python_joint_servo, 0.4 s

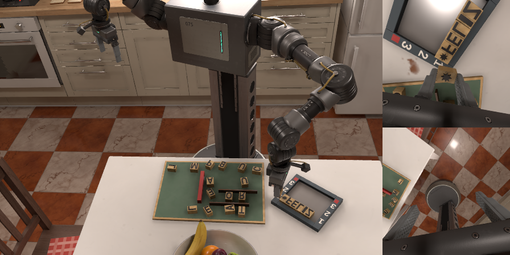R joints 156 42 -125 130 -72 44 -170, 370 -300 1192, 0 0 -100, -34 -94 0, 110. L joints 92 58 -116 98 -66 -2 42, 471 449 831, -1 -1 -100, 100 5 -1, 35. Torso joints 735. Camera 1389 721 1999, -62 -42 -66, -48 87 -10
right.servo_j([2.726, 0.734, -2.181, 2.261, -1.254, 0.772, -2.973])
right.gripper.move(0.110)
left.servo_j([1.598, 1.014, -2.016, 1.713, -1.150, -0.035, 0.742])
left.gripper.move(0.035)
torso.move(0.735)

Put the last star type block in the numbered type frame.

right.servo_j([2.728, 0.732, -2.181, 2.257, -1.256, 0.775, -2.976])
left.servo_j([1.629, 1.063, -2.138, 1.396, -1.067, 0.111, 0.176])
left.gripper.move(0.029)
torso.move(0.734)
